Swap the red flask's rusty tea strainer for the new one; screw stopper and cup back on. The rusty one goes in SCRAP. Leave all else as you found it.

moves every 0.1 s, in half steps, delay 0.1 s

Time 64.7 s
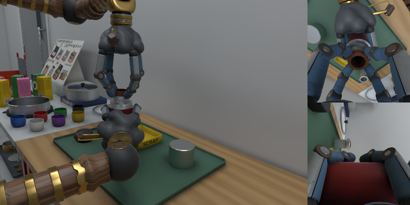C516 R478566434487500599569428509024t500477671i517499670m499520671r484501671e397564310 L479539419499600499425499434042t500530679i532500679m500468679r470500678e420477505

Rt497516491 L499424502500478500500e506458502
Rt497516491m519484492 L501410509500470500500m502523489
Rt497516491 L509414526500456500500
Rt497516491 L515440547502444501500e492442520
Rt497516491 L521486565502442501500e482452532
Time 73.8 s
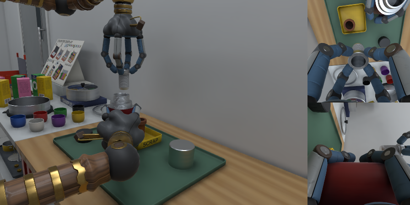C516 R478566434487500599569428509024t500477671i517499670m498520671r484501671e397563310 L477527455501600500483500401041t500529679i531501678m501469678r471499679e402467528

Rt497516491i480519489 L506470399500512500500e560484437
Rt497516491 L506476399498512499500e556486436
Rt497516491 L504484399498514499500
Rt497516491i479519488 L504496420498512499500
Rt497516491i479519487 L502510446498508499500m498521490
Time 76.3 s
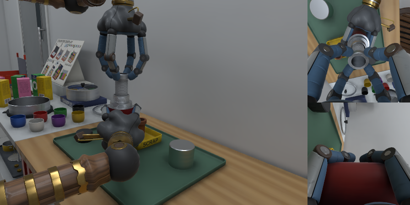C516 R478566434487500599569428509024t500477671i517499670m499520670r484501671e397564310 L480528419498600498468497405041t500529679i530500678m500469679r470500679e421467506

Rt497516491i480518488m519484492 L496550501
Rt497516491 L496536501
Rt497516491 L496520499i482500491m499521490r522501489
Rt497516491 L498506499
Rt497516491m519483491
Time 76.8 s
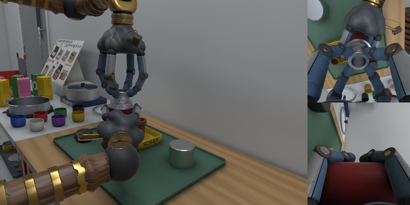C516 R478566434487500599569428509024t500477671i517499670m498520671r484501671e397563310 L479539419498600498468497405041t500529679i530500678m499469679r470500679e420473506

Rt497516491 L497504501
Rt497516491
Rt497516491i480519489 L497498501
Rt497516491
Rt497516491 L498500499
Rt497516491
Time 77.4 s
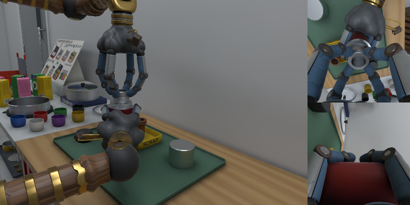C516 R478566434487500599569428509024t500477671i517499670m498520671r484501671e397563310 L479539419498600498468497405040t500530679i530500678m500469679r470500679e420473506

Rt497516491i479519487
Rt497516491 L497498501
Rt497516491 Lt499486493i482500491m500520490r522500489
Rt497516491
Rt497516491
Rt497516491 L498500499t500491496i488500495m500514494r515500493
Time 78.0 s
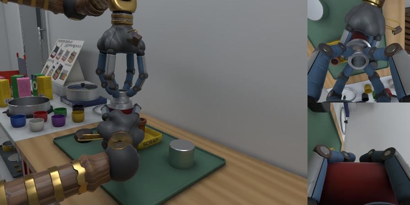C516 R478566434487500599569428509024t500477671i517499670m498520671r484501671e397563310 L479539419498600498468497405041t500530679i531500678m500469679r470500679e420473506

Rt497516491m520483490 L498502499t500498499i497500499m500503499r504500499
Rt497516491 L497504501t500501500i501500500m500499500r499500500
Rt497516491 L497504501500498500500t500501500i501500500m499499500r498500500
Rt497516491m519484491 Lt500502500i502500500m499498500r498500500
Rt497516491 L499498502t500502500i502500500m500498500r498500500
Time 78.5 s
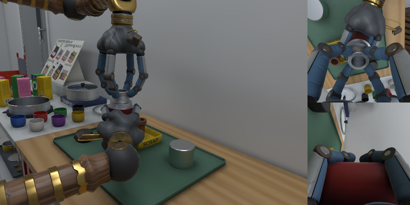C516 R478566434487500599569428509023t500477671i517499670m499520670r484501671e397563310 L479540419498600498468497405044t500532679i532501678m500468679r468500679e420474506

Rt497516491m519484492 L495488503t500507500i507499500m500493500r492500500
Rt497516491i480518488 L487470508500506500500t500512500i513499500m500488500r488500500
Rt497516491 L473460519500512500500t500516500i517499501m500484500r484500500
Rt497516491 L446464540501518498500t500512500r487500500e468484549
Rt497516491m519483491 L422476555501522498500i507500500e452488565
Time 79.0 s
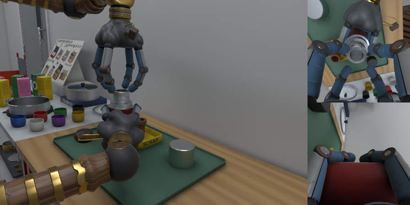C516 R478566434487500599569428509024t500477671i517499670m499520671r484501671e397563310 L477535421498600498465497407067t500544679i544500679m500457679r457500679e419472508

Rt497516491 L411490564500524500500e439500573
Rt497516491 L411504564502524501500e437506568
Rt497516491 L416524562502524501500e435516561
Rt497516491 L422544555502524501500e431526558
Rt497516491i480519489 L435566547502524501500e438538545
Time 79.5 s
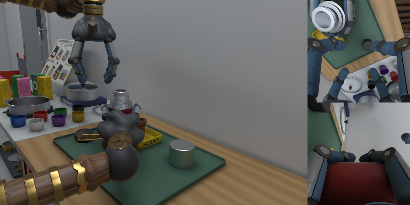C516 R478566434487500599569428509024t500477671i517499670m498520671r484501671e397563310 L455534437500600499445500417081t500550679i551500679m500450679r449500679e402471527

Rt497516491m519483490 L451584535501522503500e451544529
Rt497516491 L469598520501520503500e466548515
Rt497516491i479519488 L482602511502518501500e478546504
Rt497516491i479518487m520484492 L491604503500516500500e485550495
Rt497516491 L496596501500514500500e490546493
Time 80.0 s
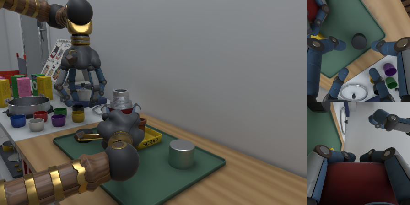C516 R478566434487500599569428509023t500477671i517499671m498520670r484501671e397563310 L443557446500600500429500430081t500550679i551500679m500450679r449500679e389483535

Rt497516491 L498576499500510500500e494536492
Rt497516491m519483491 L498548499501506498500e495524494
Rt497516491m519483490 L498522499e499510497
Rt497516491i480519489
Rt497516491
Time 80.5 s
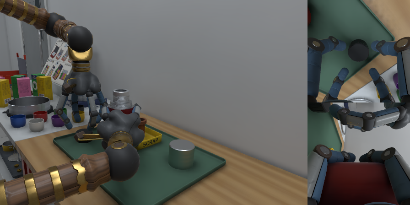C516 R478566434487500599569428509024t500477671i517499670m499520671r484501671e397563310 L443575446500600500423500436081t500550679i551500679m500450679r449500679e388491533

Rt497516491
Rt497516491i479518487m519484492
Rt497516491
Rt497516491
Rt497516491
Rt497516491i480519489 L499500497
Rt497516491 L501500496
Rt497516491
Rt497516491i479518487
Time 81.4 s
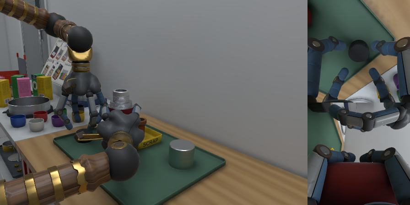C516 R478566434487500599569428509024t500477671i517499670m498520671r484501671e397564310 L443575446500600500423500436081t500550679i551500679m500450679r449500679e388491533

Rt497516491 L498498499
Rt497516491 Lt500498500i499500500m500502500r502500500
Rt497516491 L497514501t500494500i496500500m500506500r506500500
Rt497516491i480519489 L496536501499500502500
Rt497516491m519483491 L496546501t500494500i496500500m500506500r506500500
Rt497516491 L500546500t500494500i496500501m500506500r506500500
Rt497516491i479518487 L498532499t500494500i496500501m500506500r506500500
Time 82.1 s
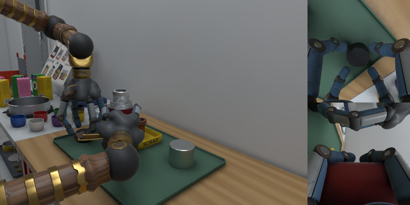C516 R478566434487500599569428509024t500477671i517499670m498520671r484501671e397564310 L443582446499600500423499436069t500544679i547500679m500455679r455500679e387495532

Rt497516491 Lt500494500i495500500m500506500r506500500
Rt497516491 Lt500494500i494500500m500506500r506500500
Rt497516491 Lt500495500i494500500m500506500r506500500
Rt497516491i480519488 Lt500494500i494500500m500502500r506500500
Rt497516491 Lt500500499i494500499m500501499r506500499
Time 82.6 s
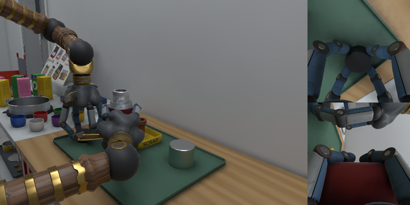C516 R478566434487500599569428509024t500477671i517499670m498520671r484501671e397564310 L442586446499600500423499436054t500536679i540500679m500462680r463500679e386498532

Rt497516491 Li494500499r501500499
Rt497516491 Lt500490496i489500496m500514495r512501495
Rt497516491i480518489 Lt500479491i475500488m500529487r527500487
Rt497516491 Lt500470485i462500478m500541477r540500477
Rt497516491 L498484499500496500500t500471484i461500477m500542476r541500476e503488503
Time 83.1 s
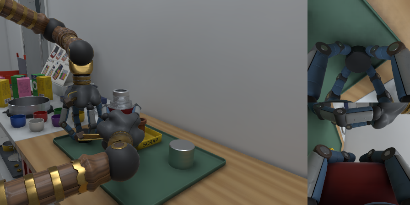C516 R478566434487500599569428509024t500477671i517499670m498520671r484501671e397564310 L442586446499600500423499436051t500534679i536500679m500463679r465500679e386498532

Rt497516491 L498462499500492500500r540501476
Rt497516491i479519487 L500432500501486498500
Rt497516491 L498410499500480500500e505468510
Rt497516491m520483490 L501400498500476500500t500472485m499541476e513460506
Rt497516491 L503396497500476500500e513460506
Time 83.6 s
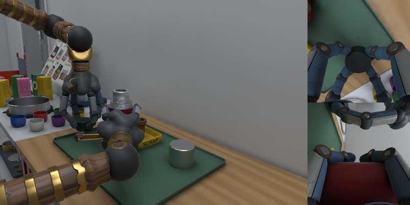C516 R478566434487500599569428509024t500477671i517499670m498520671r484501671e397563310 L442572446500600500430500428050t500533678i536500678m500464679r466499679e387492534

Rt497516491i480519488 L506396494499474502500e519460500
Rt497516491m519484491 L514398490499470502500e527458494
Rt497516491 L526404477499468502500e541460482
Rt497516491 L539412468500464500500e554462467
Rt497516491i480518488 L555426459500462500500e561466458
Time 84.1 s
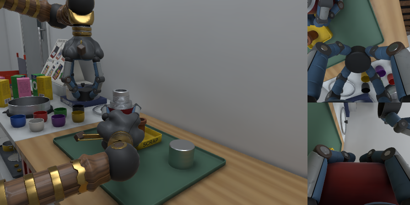C516 R478566434487500599569428509023t500477671i517499670m499520670r484501671e397563310 L446545444500600499452499412050t500533678i536499678m500464679r466500679e393481533

Rt497516491m519484492 L566440449499460502500
Rt497516491 L574458444499462502500
Rt497516491 L579472441500462500500
Rt497516491 L579480441500462500500e564484430
Rt497516491 L577488440499462497500e558486430
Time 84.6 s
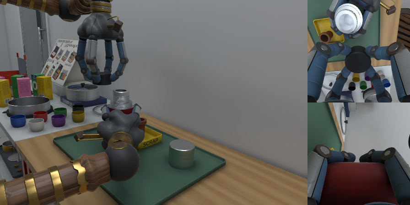C516 R478566434487500599569428509024t500477671i517499670m498520671r484501671e397563310 L465530430499600499487499401050t500533678i536499678m500464679r466500679e411474518

Rt497516491 L563500453499468497500e540498446
Rt497516491 L540514473499476497500e524506464
Rt497516491m519483491 L518516489499486497500
Rt497516491
Rt497516491i480519489 L497500501
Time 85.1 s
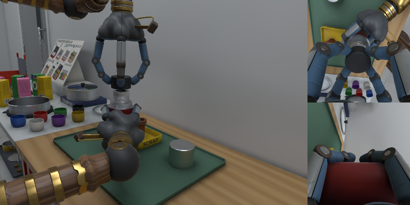C516 R478566434487500599569428509024t500477671i517499670m499520671r484501671e397564310 L479531419498600498514498401050t500533678i536499678m500464679r466500679e421473505

Rt497516491
Rt497516491
Rt497516491i479519487
Rt497516491
Rt497516491
Rt497516491
Rt497516491i480518488 L497500503
Rt497516491
Rt497516491 L497498501
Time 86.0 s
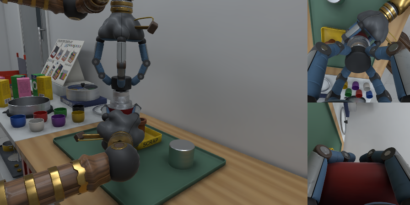C516 R478566434487500599569428509024t500477671i517499670m498520671r484501671e397564310 L479531419499600498513498401050t500533678i536499678m500464679r466500679e420473506

Rt497516491
Rt497516491
Rt497516491i480519489
Rt497516491m519483490 L499500497
Rt497516491 L497502497
Rt497516491i479519487 L497506497
Rt497516491m520484492 L498510499
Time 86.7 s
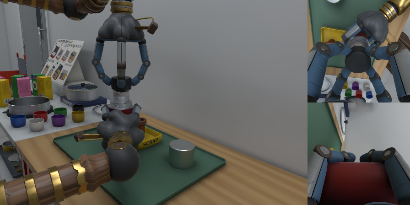C516 R478566434487500599569428509023t500477671i517499671m498520670r484501671e397564310 L479532419499600498513498401050t500533678i536499678m500464679r466500679e420473506

Rt497516491 L498510499
Rt497516491i479518488 L497510501
Rt497516491 L497510501
Rt497516491m519483490 L497510501
Rt497516491 L497508501
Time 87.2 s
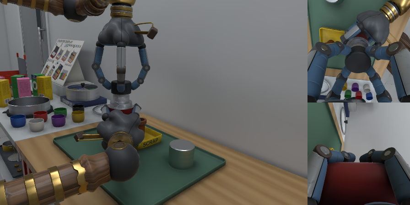C516 R478566434487500599569428509024t500477671i517499670m499520671r484501671e397564310 L479535419499600498513498401050t500533678i536499678m500464679r466500679e420475505

Rt497516491 L498508499
Rt497516491m519484491 L498510499
Rt497516491m519484492 L497510501
Rt497516491 L497510501
Rt497516491 L496510499
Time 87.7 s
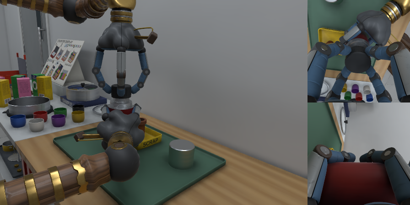C516 R478566434487500599569428509023t500477671i517499670m498520670r484501671e397564310 L479538419499600498513498401050t500533678i536499678m500464679r466500679e420477505

Rt497516491 L498510499
R498498499500500500500t497516491 L497498501i462501478m498541477r540500476
Rt497516491
Rt497516491
Rt497516491
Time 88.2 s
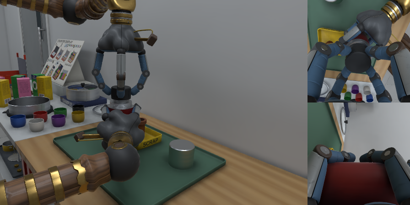C516 R478566434487500599569428509024t500477671i517499670m498520671r484501671e397564310 L479539419499600498513498401050t500533679i536500678m500464679r466500679e420478505

Rt497516491
Rt497516491
Rt497516491 L497500501500502500500t500473486i463501479m498540478r539500477
Rt497516491 L498500499500516500500t500474487i464501480m498538479r538500478
Rt497516491 L498500499500534500500i465501481m498537480r537500479
Rt497516491 L496502501501556498500t500475487i466501481r536500479e503492499
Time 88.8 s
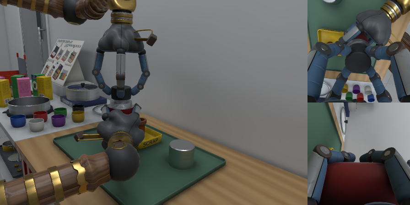C516 R478566433487500599569428509024t500477671i517499670m498520671r484501671e397564310 L479539419499600498508498400050t500533679i536500678m500464679r466500679e420478505

Rt497516491 L496502501499572497500t500476488i467501482m499536481r536500480
Rt497516491 L497502501499584497500r535500480e502490501
Rt497516491 L497502501499592497500i467501483m499535482
Rt497516491 L497502501499596497500e502488501
Rt497516491 L497502501499598497500
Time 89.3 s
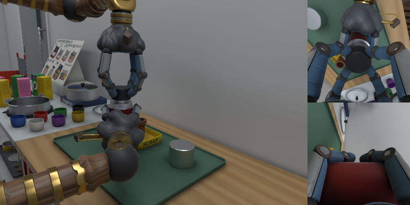C516 R478566433487500599569428509024t500477671i517499670m498520671r484501671e397564310 L479539419499600498443498418050t500534679i536500678m500464679r466500679e420475505

Rt497516491 L498502499499598497500e503490499
Rt497516491i479519487m520483490 L498502499499596497500
Rt497516491 L498502499499596497500e503490499
Rt497516491 L498502499499596497500i468501483r534499481
Rt497516491m520484491 L498502499499596497500e499494502
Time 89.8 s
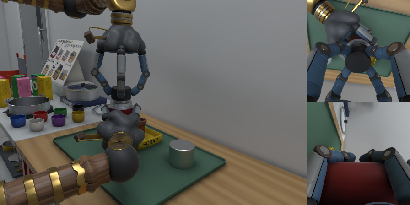C516 R478566433487500599569428509024t500477671i517499670m498520670r484501671e397564310 L479539419499600498400499496050t500533679i536499678m500464679r466500679e421471506

Rt497516491i479518488m520484492 L498502499497596497500
Rt497516491 L496502499497596497500e499494502
Rt497516491 L496502499499598497500
Rt497516491 L496502499498598499500
Rt497516491m520483490 L496502499498596499500e500498500
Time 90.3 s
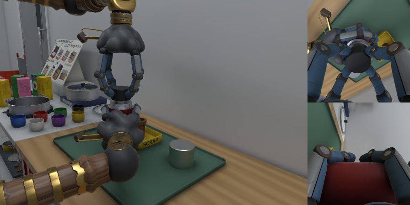C516 R478566433487500599569428509024t500477671i517499670m498520671r484501671e396564311 L479539419500600499436501577050t500533679i536499678m500464679r466500679e421469506

Rt497516491 L496502499498596499500
Rt497516491 L496502499498596499500e499494502
Rt497516491m520484491 L496502499496596499500
Rt497516491 L496502499496596499500e499496502
Rt497516491 L494502498499594497500
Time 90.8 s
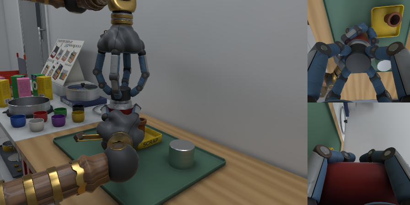C516 R478566433488500599569428508024t500477671i517499670m498520670r484501671e396564311 L480539419499600498522502598050t500533679i536499678m500464679r466500679e421467506

Rt497516491 L494502498499594497500
Rt497516491m519484492 L496502499498594499500e500498500
Rt497516491r517482490 L496502499498592499500t499477489i468502483m499534482
Rt497516491 L496502501498592499500
Rt497516491 L494502500498592499500e500500500
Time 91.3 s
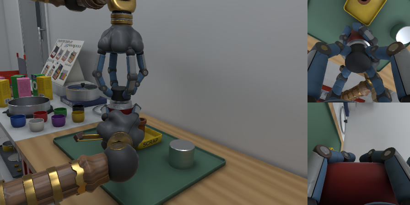C516 R478566433488500599569428508024t500477671i517499670m498520671r484501671e396564311 L480539419500600498590501544050t500533679i536500678m500464679r466500679e421465506

Rt497516491 L496502501498592499500
Rt497516491m520483490 L496502501498592499500e500498500
Rt497516491 L496502501499592497500
Rt497516491 L496502501501592498500e500498500
Rt497516491i479518487m520484491 L496502501500588500500
